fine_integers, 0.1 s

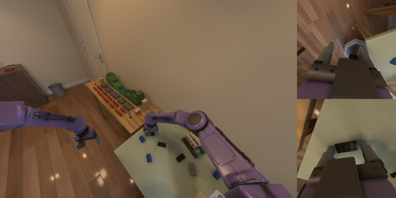R 571 -75 13, 0 0 -100, -10 -100 0, 82. L 474 324 141, 0 0 -100, 9 -100 0, 73. Base. Camera 134 -9 770, 75 -8 -65, -11 -99 0
57072,-7538,1346,-31375,1494,-63,8176,47449,32443,14137,-31375,-1474,-19,7348,0,0,0

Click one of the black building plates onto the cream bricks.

57063,-7529,1342,-31426,1496,-56,4580,47448,32440,14124,-31373,-1474,-23,7348,1,0,3
